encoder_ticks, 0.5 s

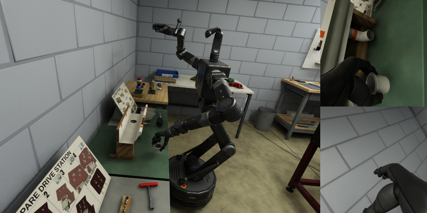R joints 106 60 -51 124 -146 93 -58, 450 -293 777, 94 30 -15, 34 -87 35, 96, tips 15 -12 123, 21 106 124, 4 106 125, -13 107 122, -28 104 102. L joints -7 81 -39 113 4 -18 30, 345 396 77, 31 31 -90, -71 71 -1, 40, tips 15 -18 124, 24 -73 125, 6 -73 125, -10 -42 56, -22 -42 51. Torso joints 351. Base. Camera 372 1330 772, -1 -92 -40, -100 -2 9
3251,2735,1469,3461,386,3106,1391,96,15,-12,123,21,106,124,4,106,125,-13,107,122,-28,104,102,1967,2972,1607,3332,2091,1843,2389,40,15,-18,124,24,-73,125,6,-73,125,-10,-42,56,-22,-42,51,351,0,0,2048

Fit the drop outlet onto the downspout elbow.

3251,2735,1469,3461,386,3106,1391,96,15,-12,123,21,106,124,4,106,125,-13,107,122,-28,104,102,2117,3006,1589,3506,2331,1649,2202,25,16,-30,122,24,-67,124,6,-67,123,-10,-42,56,-22,-42,51,352,0,0,2048
